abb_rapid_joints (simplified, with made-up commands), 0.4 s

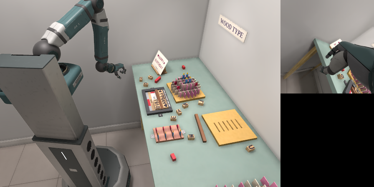R joints 33 59 133 -66 -3, 433 -228 68, 22 -18 -96, 83 -49 28, 24, tips 15 20 125, 15 74 126, 7 43 74. Torso joints 817. Base. Camera -613 -542 824, 74 13 -66, 13 -99 -5
MoveAbsJ [33.2,59.4,133.1,-66.0,-3.3], v10, fine, tool0;
g_MoveTo 23.5;
Set_thumb [15.0,20.0,124.6];
Set_index [15.0,73.8,125.5];
Set_middle [6.6,43.2,74.1];
Set_torso [816.6];
Set_base [0.0,0.0,0.0];

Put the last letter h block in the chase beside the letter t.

MoveAbsJ [35.5,58.5,127.5,-59.0,-21.2], v150, fine, tool0;
g_MoveTo 23.7;
Set_thumb [14.9,19.7,124.7];
Set_index [15.0,74.1,125.5];
Set_middle [6.6,43.3,74.2];
